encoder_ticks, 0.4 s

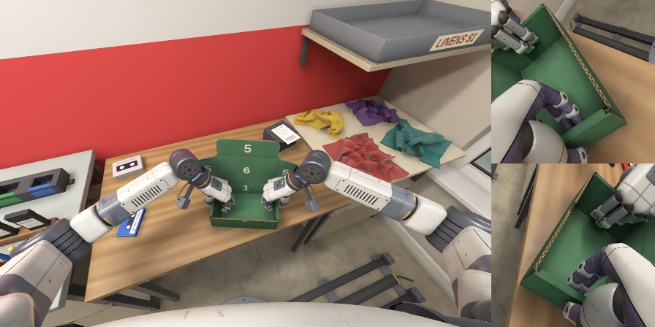R joints 41 46 -60 112 71 -67 -30, 423 -121 790, -2 -13 -99, 11 99 -13, 4, tips 14 38 123, 21 56 125, 5 57 125, -10 43 56, -22 41 51. L joints 40 33 -57 103 68 -78 -41, 442 79 776, 2 18 -98, 10 98 18, 22, tips 15 -28 124, 23 -65 125, 6 -66 124, -10 -43 61, -21 -40 55. Torso joints 672. Base. Camera 126 -4 1379, 64 -3 -76, -5 -100 0
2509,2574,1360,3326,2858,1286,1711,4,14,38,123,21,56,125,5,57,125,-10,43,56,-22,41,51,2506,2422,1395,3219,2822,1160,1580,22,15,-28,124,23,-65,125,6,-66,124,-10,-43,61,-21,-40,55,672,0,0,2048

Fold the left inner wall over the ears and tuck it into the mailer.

2505,2573,1356,3319,2853,1287,1709,0,20,70,106,20,40,118,5,45,120,-11,43,56,-22,41,51,2511,2426,1398,3222,2823,1151,1589,7,17,-43,120,23,-59,124,6,-61,123,-10,-43,59,-21,-41,51,672,0,0,2048
